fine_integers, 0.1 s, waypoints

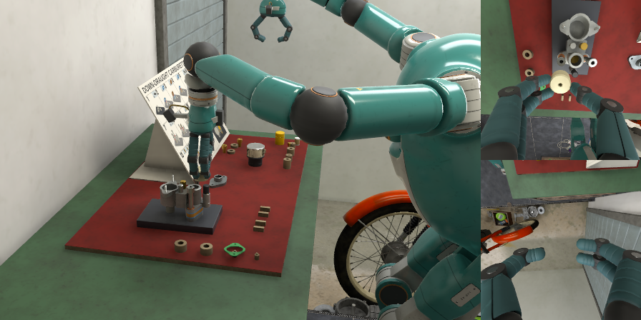R 540 -526 298, 1 0 -100, 100 1 1, 42, tips 0 -30 129, 12 29 130, -12 29 130. L 569 273 161, 0 -1 -100, 2 -100 1, 25, tips 0 22 145, 12 -23 147, -12 -18 146. Base. Camera 304 1259 610, 17 -91 -39, -98 -19 2
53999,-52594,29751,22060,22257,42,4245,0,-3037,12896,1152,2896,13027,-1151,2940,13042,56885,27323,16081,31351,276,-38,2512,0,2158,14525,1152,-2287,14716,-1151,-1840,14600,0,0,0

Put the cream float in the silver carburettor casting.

53994,-52546,29759,22252,22222,109,4112,0,-3002,12899,1151,2887,13036,-1151,2912,13033,63514,25143,15506,31381,-1696,78,1126,0,1960,14525,1152,-1888,14616,-1151,-1904,14598,64,12,1
